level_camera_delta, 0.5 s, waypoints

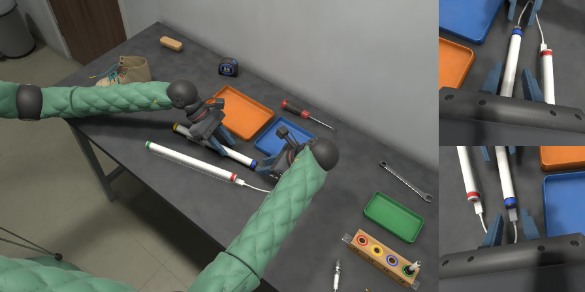R 136 856 572, -55 76 34, 52 0 86, 32. L 26 848 638, 61 70 -36, -51 0 -86, 36. Camera 896, 0 80 60, 100 0 0

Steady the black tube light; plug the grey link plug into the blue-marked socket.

R541421477 L459421525
